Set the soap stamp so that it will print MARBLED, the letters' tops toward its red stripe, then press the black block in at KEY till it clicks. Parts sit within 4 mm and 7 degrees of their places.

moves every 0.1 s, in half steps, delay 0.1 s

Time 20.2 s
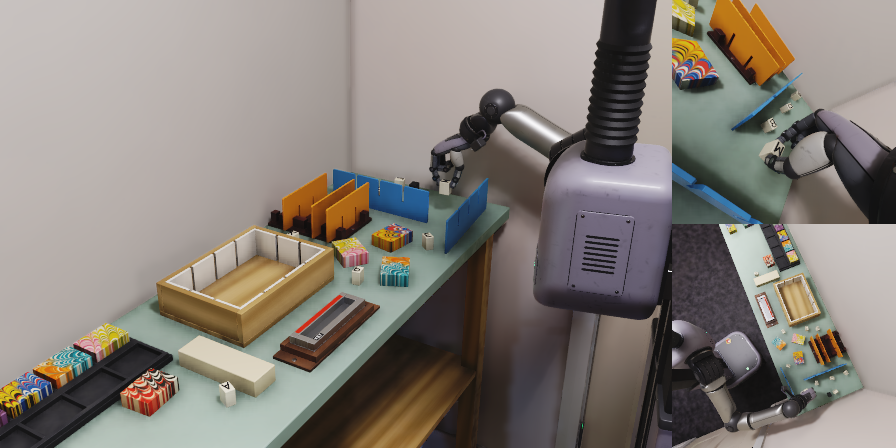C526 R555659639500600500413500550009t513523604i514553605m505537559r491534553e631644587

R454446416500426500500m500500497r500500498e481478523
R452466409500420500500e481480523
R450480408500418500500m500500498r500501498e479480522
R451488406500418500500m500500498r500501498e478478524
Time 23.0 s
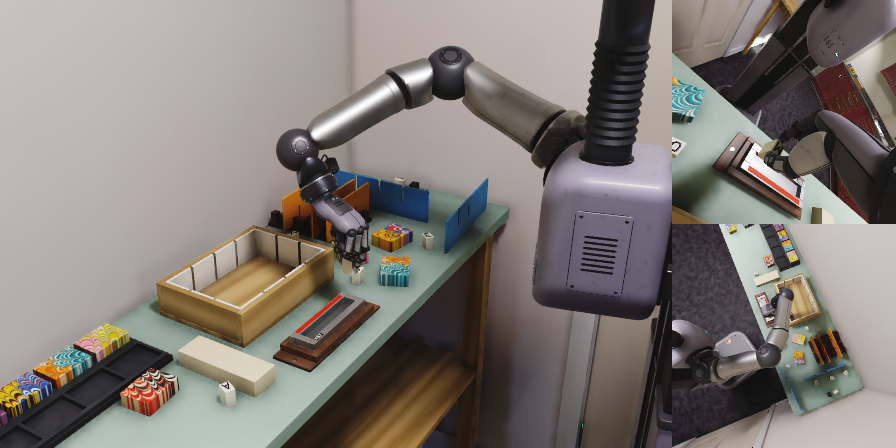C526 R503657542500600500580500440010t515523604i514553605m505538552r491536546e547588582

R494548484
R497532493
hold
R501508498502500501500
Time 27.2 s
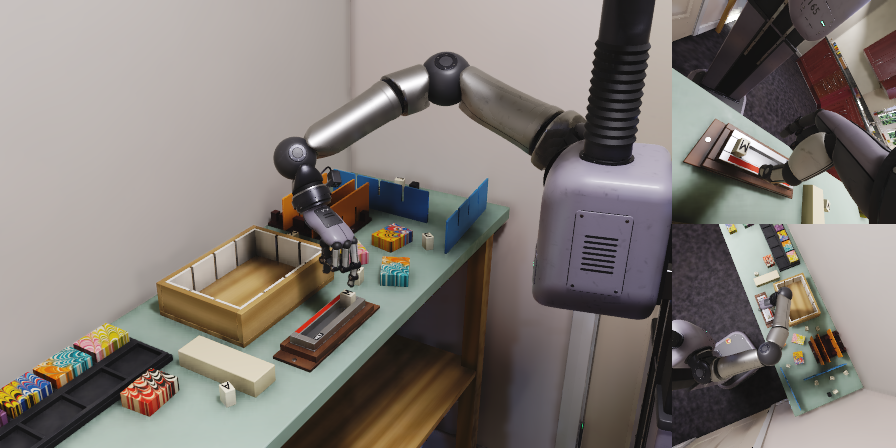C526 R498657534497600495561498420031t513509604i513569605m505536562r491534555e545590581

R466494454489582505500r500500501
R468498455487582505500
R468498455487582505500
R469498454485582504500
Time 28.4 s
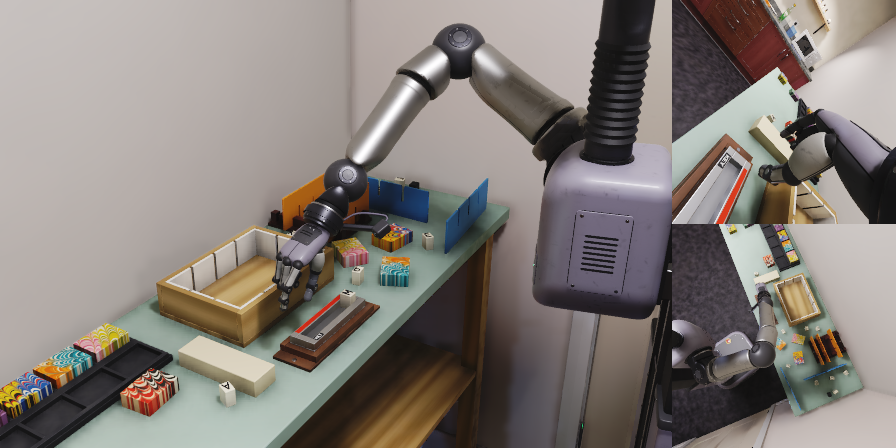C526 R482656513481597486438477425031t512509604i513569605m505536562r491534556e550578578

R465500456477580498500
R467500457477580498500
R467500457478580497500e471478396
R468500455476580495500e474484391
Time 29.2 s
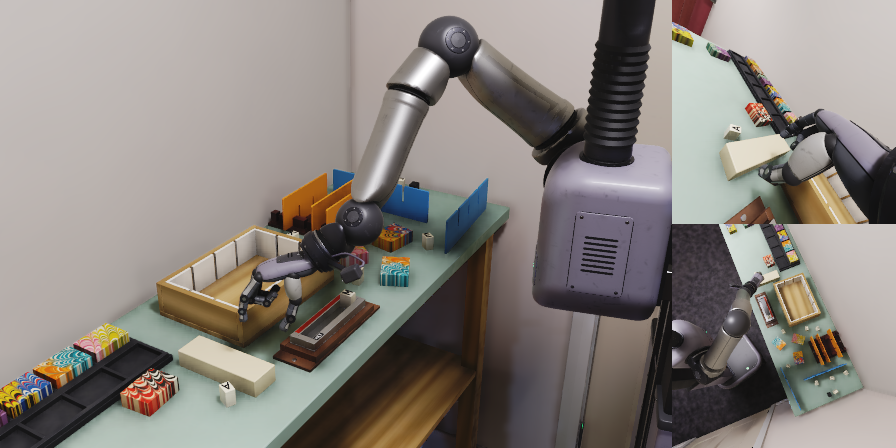C526 R470656499471594481404472506031t512509604i513569605m505536562r491534556e541568547

R468502452471578492500e469540446
R469506454470576491500e458560473
R470512456468576490500e453578484
R470516456466574488500e454586482
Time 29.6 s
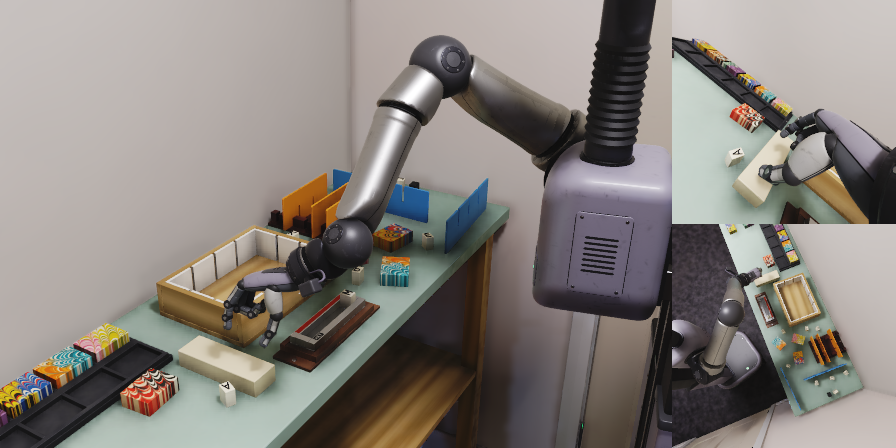C526 R465657492467592479415480549031t512509604i513569605m505536562r491534556e536573536

R472524460469570488500e458594480
R477532464473562490500e464594475
R484540474480546493500e472586480
R490542483486528495500e479572488
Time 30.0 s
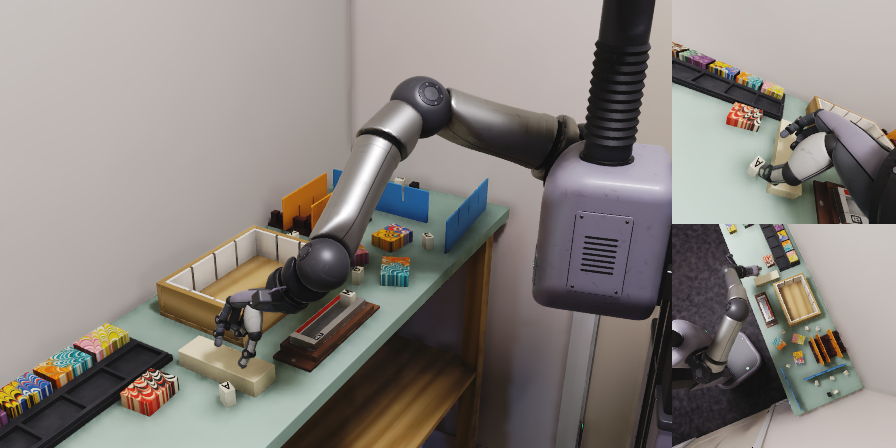C526 R460661485464590477438495578031t512509604i513569605m505536562r491534556e529587533

R495536494e486550495
R497526498e493530500
hold
hold
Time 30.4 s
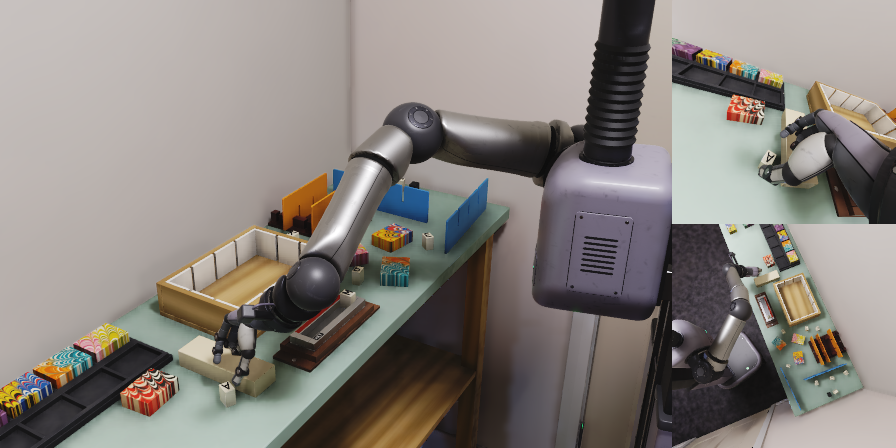C526 R459666484464590476445500584031t512509604i513569605m505536562r491534556e527596531

R501502498
hold
hold
hold
R500508500500502500500t500505500i500496500
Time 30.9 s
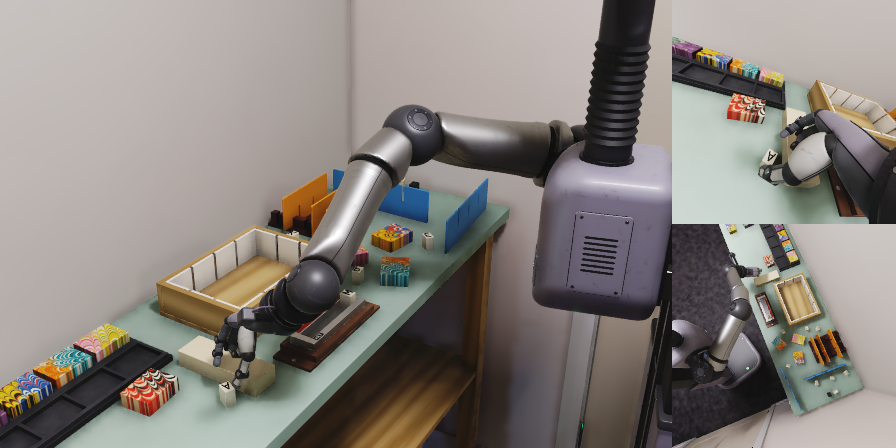C526 R459667484463590476445500584031t512509604i513569605m505536562r491534556e527597531

R501520498i500495500e496524502
R501532498t500505500i500495500e494538505
R501538498t500504500i500495500
R500534500t500504500i500495500
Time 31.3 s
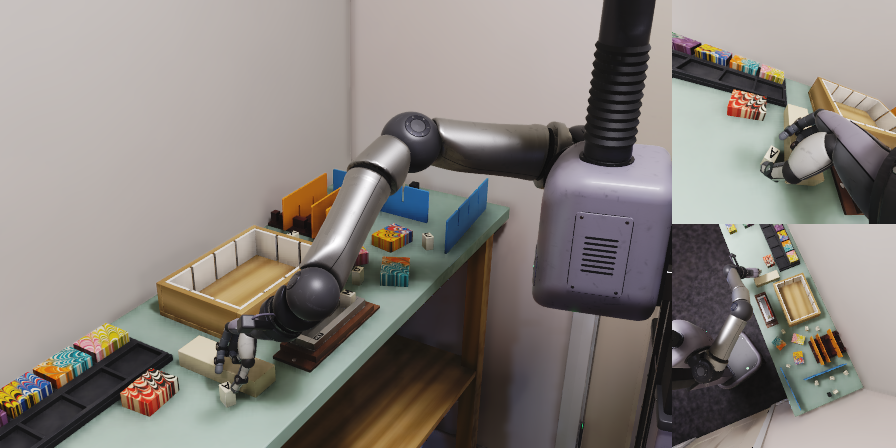C526 R459670484463590476446500584024t513514604i513564605m505536562r491534556e526600531

R500526500t500504500i500495500
Rt500504500i500495500
Rt500504500i500495500
Rt500504500i500495500
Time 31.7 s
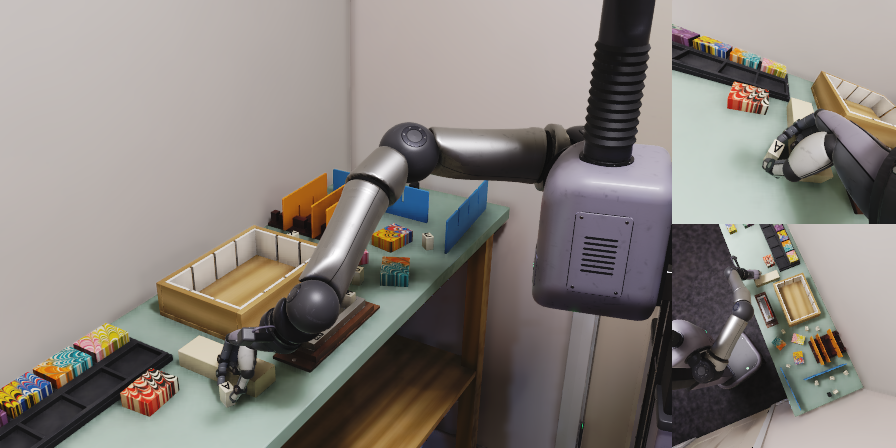C526 R458674484463590476446500584016t513519604i513558606m505536562r491534556e526604531

Rt500504500i500495500
R503496500t500504500i500494500
R503490500t500501500i500496500
R502464501t500503499i500495498r500500499
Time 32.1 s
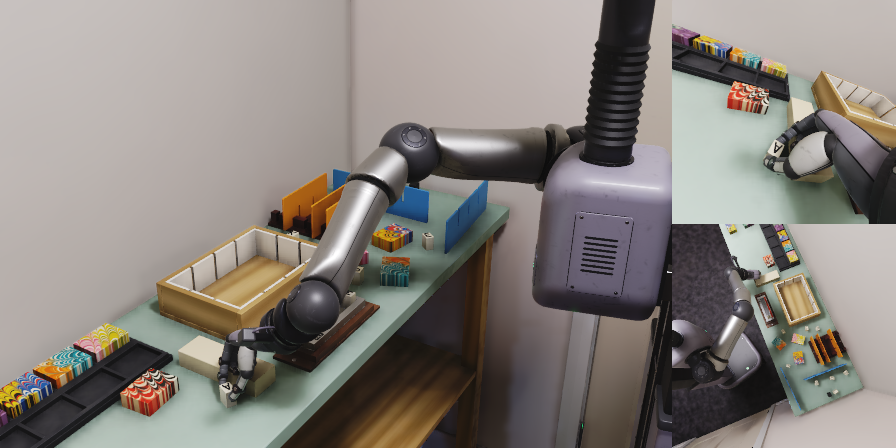C526 R459674484463590476446500584011t513522605i513553606m505536562r491534556e526604531

R505436506500502500500t500508498i501492497m500500498r500500498
R525408530500510500500t501512497i502489496m500500497r500500497
R548398556500522500500t501512497i502490497
R568410580500542500500t501512497m500500497r500500498
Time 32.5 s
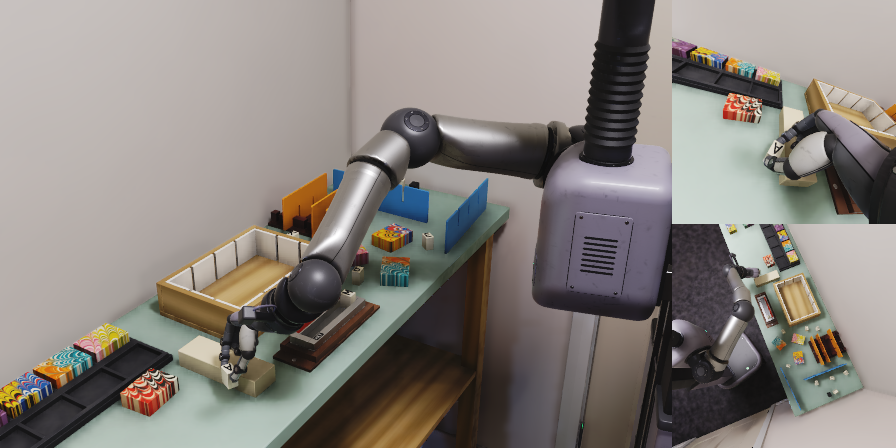C526 R460665486463590477448500585010t513522604i513552605m505536560r491534553e526599533

R577434592500560500500i501489497r500500498
R577460589500574500500m500500497r500500498
R569478579500580500500e507478510
R560488567501582498500m500500497r500500498
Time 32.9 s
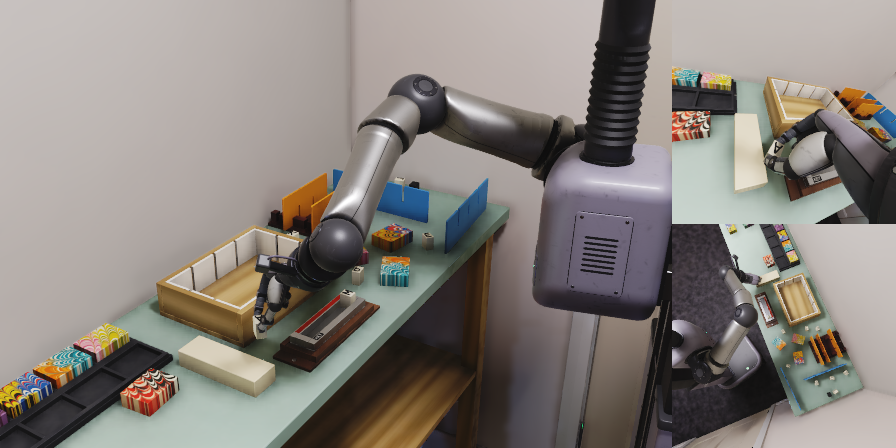C526 R471655500457590489476501597009t513522604i513552606m505536557r491534551e529589542

R553494560503582500500
R548496554503584500500m500500498r500501498
R544498548503584500500e499498480
R542498544501582498500e502492477
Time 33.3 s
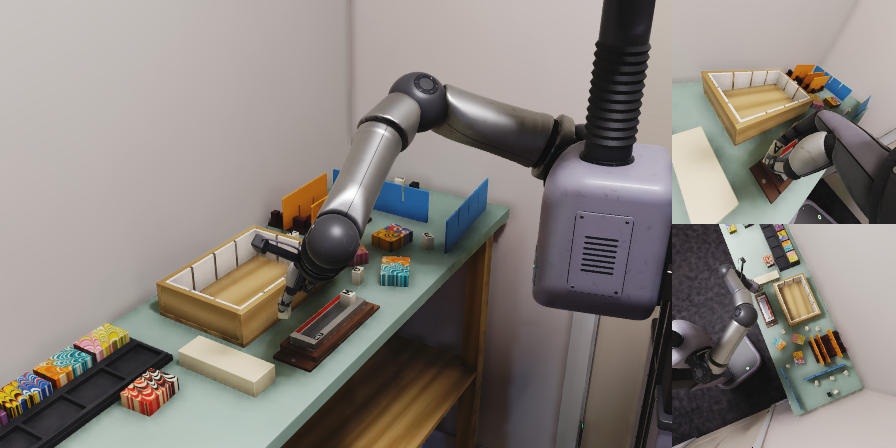C526 R479654510457590509521500598009t513522604i513552606m505536554r491534549e529588542

R537498541500582500500m500501499r500501499e502492480
R535498540500582500500e502494484
R532500538500582500500e498502489
R531498536500582500500
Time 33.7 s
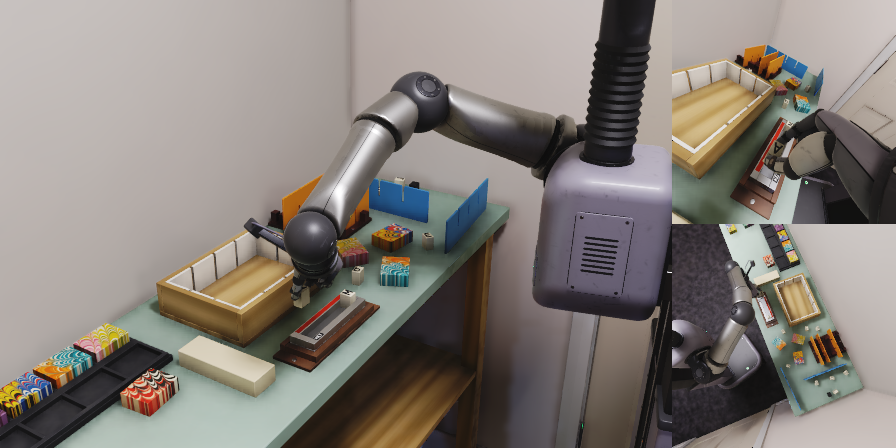C526 R486654517465590526561500579010t513522604i513552606m505537553r491536548e529587539

R527498534500582500500e496510502
R527498534501582498500e497508505
R525500535501582498500
R524500532501582498500
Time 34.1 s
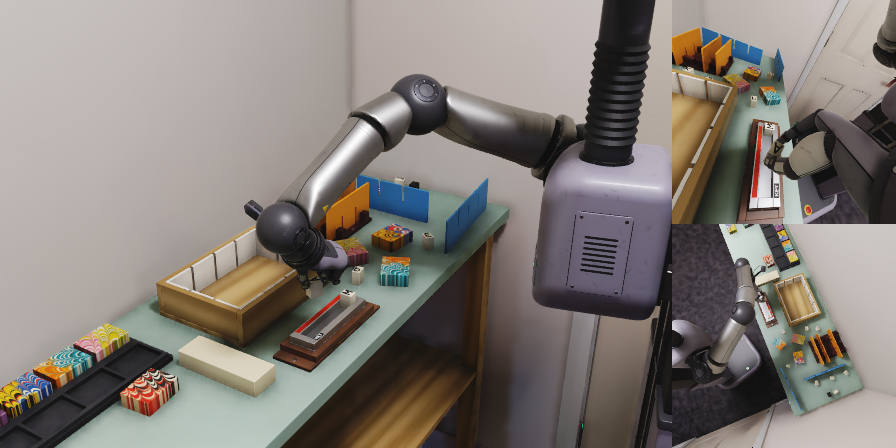C526 R490653524480590539589500545010t513522604i513552606m505537553r491536548e529588539

R523502533500580500500
R521502532500580500500
R521504532500580500500
R522506531500582500500
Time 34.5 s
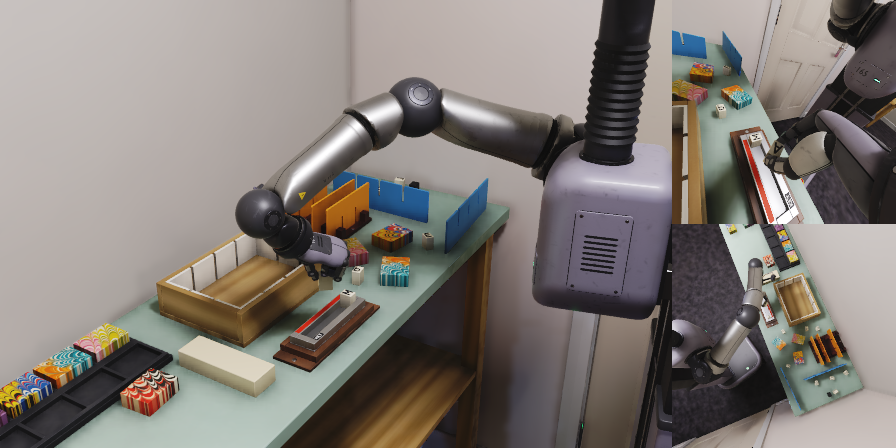C526 R494654529499590544600500502010t513522604i513552606m505537553r491536548e528590543

R521512529500580500500
R519520528500574500500
R515528523500564500500
R511540515500546500500
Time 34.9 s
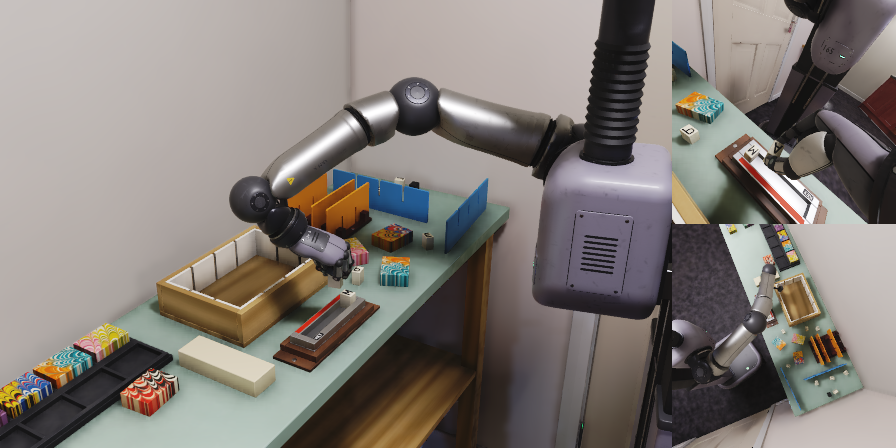C526 R498656534517590540592500461010t513522604i513552606m505537553r491536548e529592552

R509548509
R505544503
R502532501
R501518498
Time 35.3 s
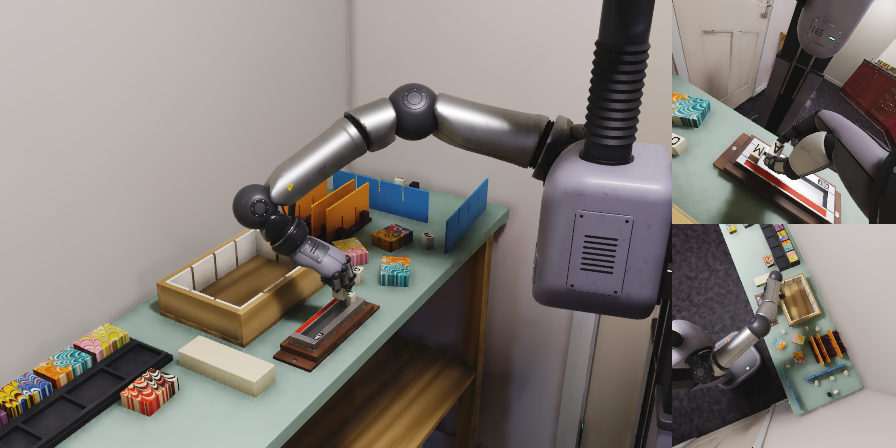C526 R499663535523590537585500447010t513522604i513552606m505537553r491536548e529596556

R501508498
hold
R501500498
hold
hold
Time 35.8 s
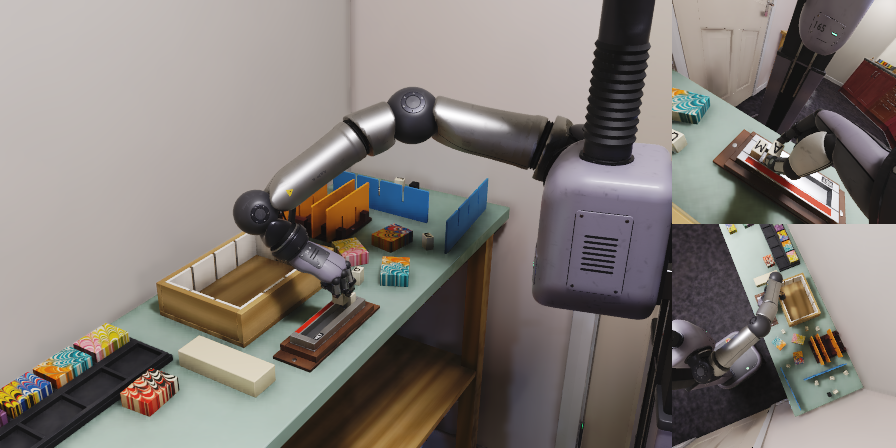C526 R499665535523590537585500447010t513522604i513552606m505537553r491536548e529598556

R503504500501502498500
R506508499500502497500
R507512500
R504514501
R502518501
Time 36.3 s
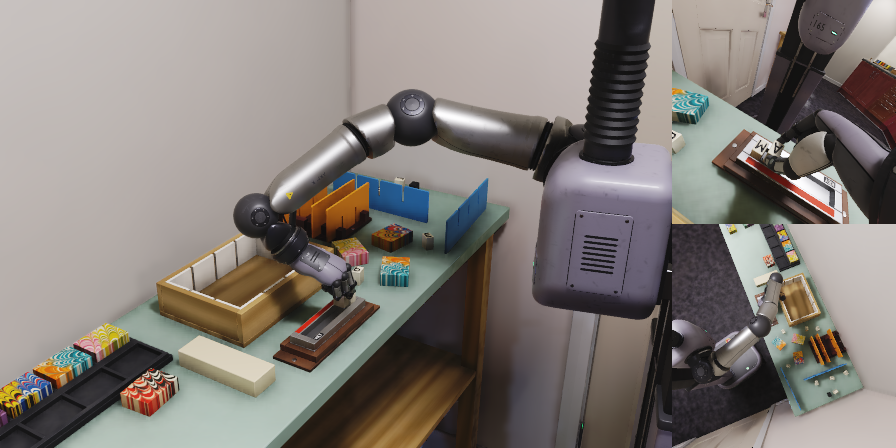C526 R500666535525590537584499446010t513522604i513552606m505537553r491536548e529599556

R502520501
R502516501
R503512502
hold
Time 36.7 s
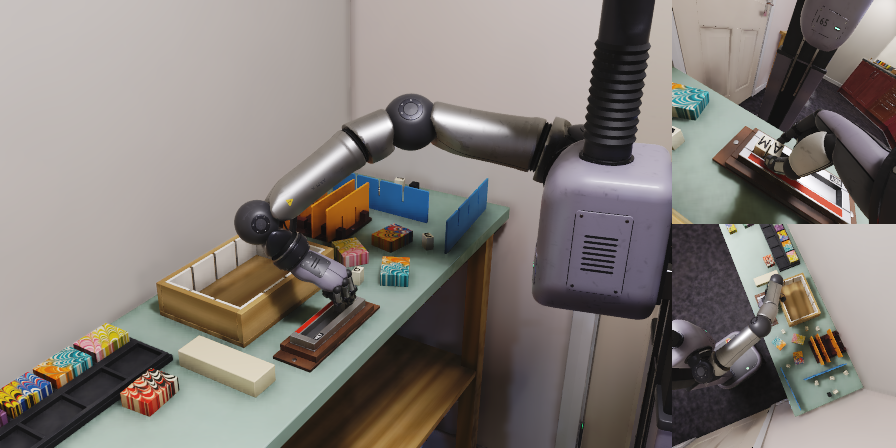C526 R500669536525590536584498446010t513522604i513552606m505537553r491536548e529600556

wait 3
R501500498t500506499i501494498
Rt499500500i500499500
R501502498t500498500i500501500
R501500498t500497500i500503500
R501494498t500497500i500504500
R501484498t500492500i500510500m500500502r500499502
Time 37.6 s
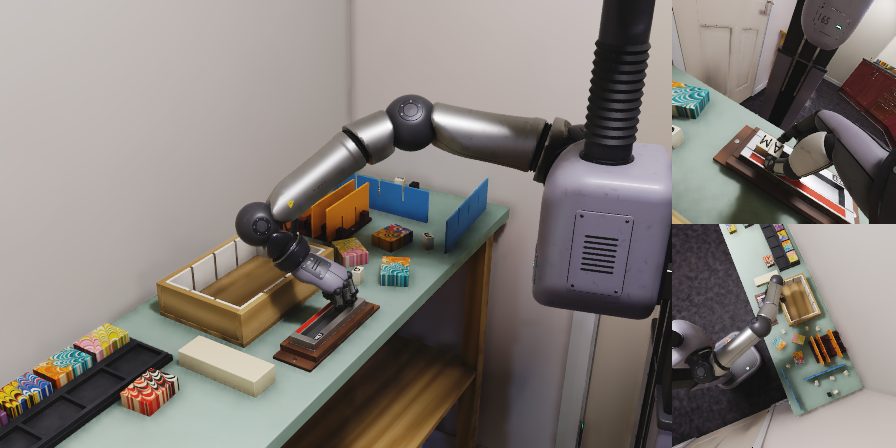C526 R500670536525590536584499446013t513520604i513554606m505537553r491536548e529601556

R503460500t500487500i500515500m500499504r500499504
R503434502t500491500m500500505r500498505
R513412524500490500500t500496500i500506499m500500505r500499505
R523400551500480500500m500500505
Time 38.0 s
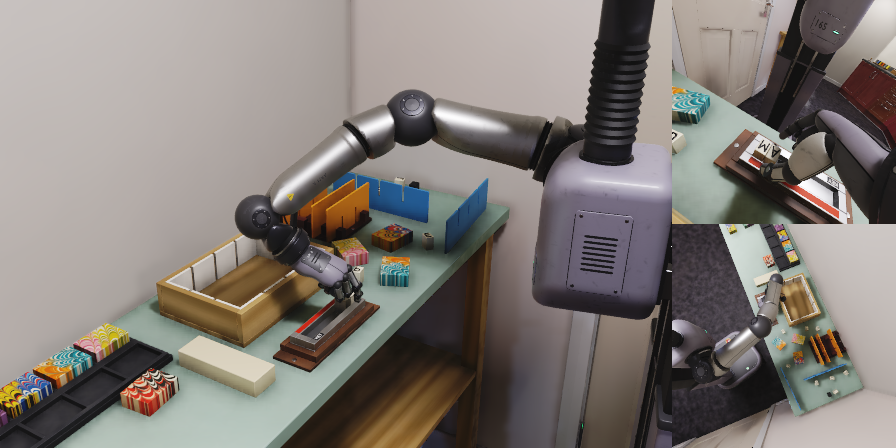C526 R500666536525590536584499446030t512509604i513568606m505537557r491534551e529598557

R537414590500464500500r500500502
R546434621500452500500
R552460645500442500500m500500501r500500501
R552478655500438500500e569440566
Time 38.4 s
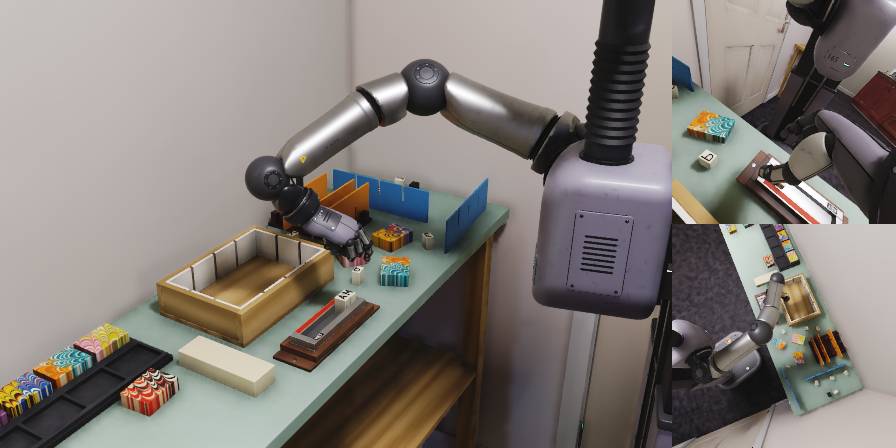C526 R504652548518590540592499460031t512509604i513569605m505537562r491534555e536587565

R548490661501436498500e571440553
R544496663501436498500e571436538
R537498666501434498500e573448542
R533498668500434500500
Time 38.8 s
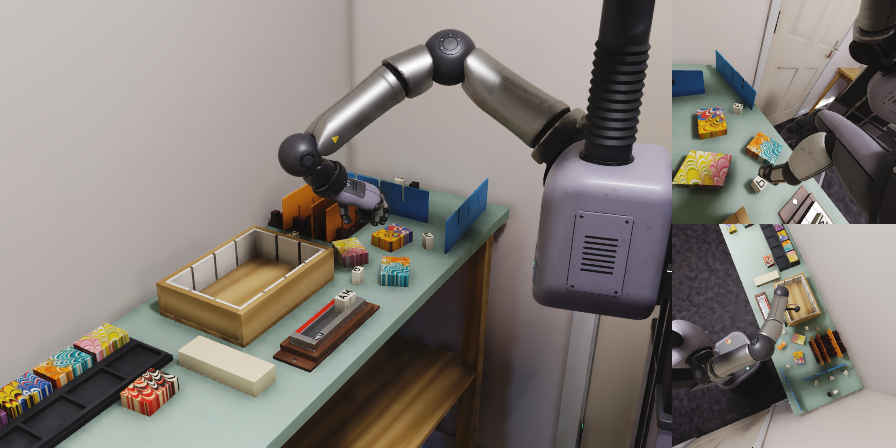C526 R511650573504590543600499493031t512509604i513569605m505537562r491534555e547578575

R525498669500434500500
R519498670500434500500
R512500670501432498500
R506500671503432500500
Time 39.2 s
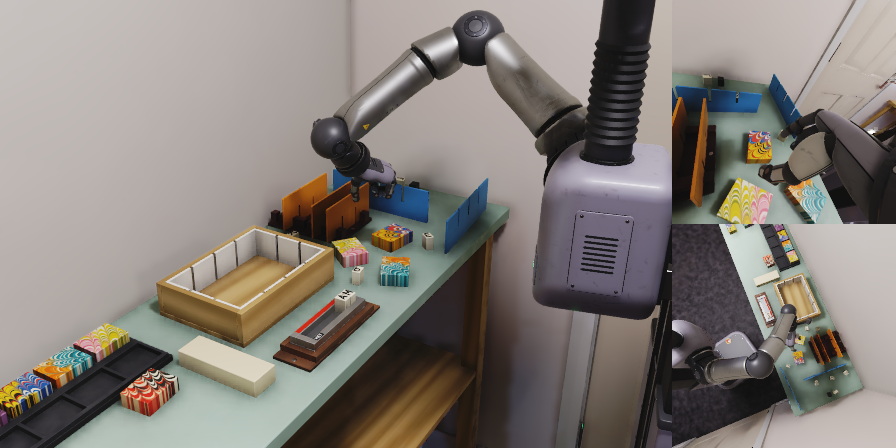C526 R515649599489590541596500527031t512509604i513569605m505537562r491534555e559573584

R498498673502432501500
R492498673502434501500
R485498673502434501500
R481498673502434501500
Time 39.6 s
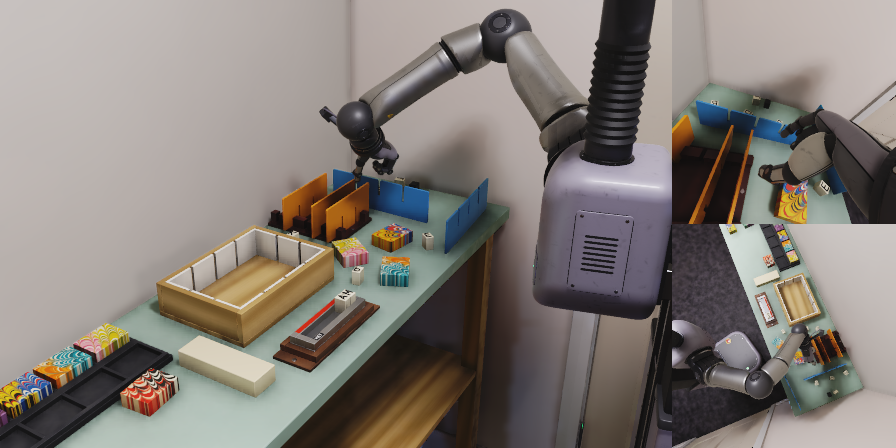C526 R515650626474590534580500560031t512509604i513569605m505537562r491534555e572575592

R475498671502434501500
R471500668503436502500
R468510659504440501500
R470524643504446501500
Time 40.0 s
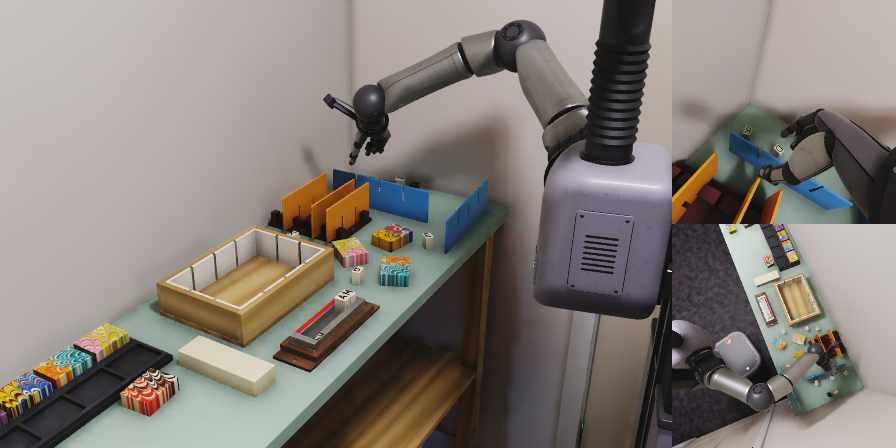C526 R511650652464591522555501584031t512509604i513569605m505537562r491534555e579582598

R476544606504460501500
R484562567503476502500
R491570533503488502500
R495568514
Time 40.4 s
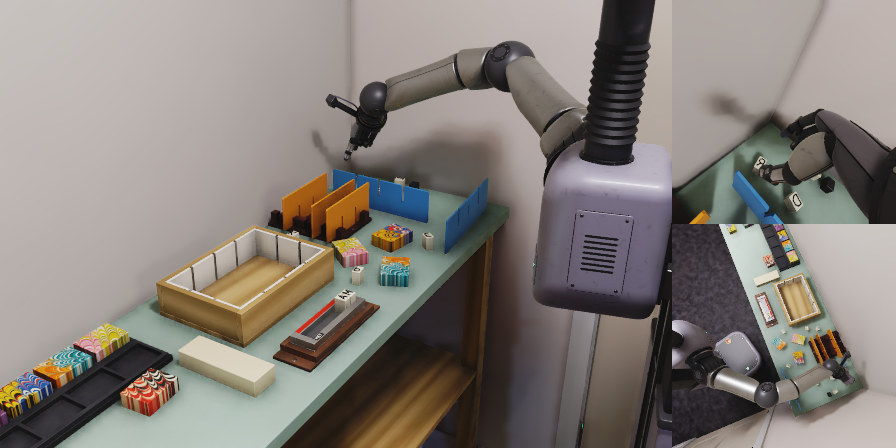C526 R506656670459590513533501594031t512509604i513569605m505537562r491534555e576591601

R498554503
R500538500
hold
R501508498
